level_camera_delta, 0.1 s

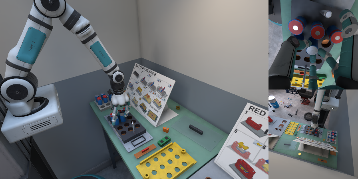R -129 569 720, -1 100 -2, 99 0 -16, 26, tips 0 -21 146, 89 -29 145, 11 16 146, -14 17 147, -89 -29 145. Base. Camera 656, -5 49 87, 100 10 0

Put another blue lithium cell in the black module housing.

R501505500500500500485t500518491i500500500m494491495r509483490l500500500
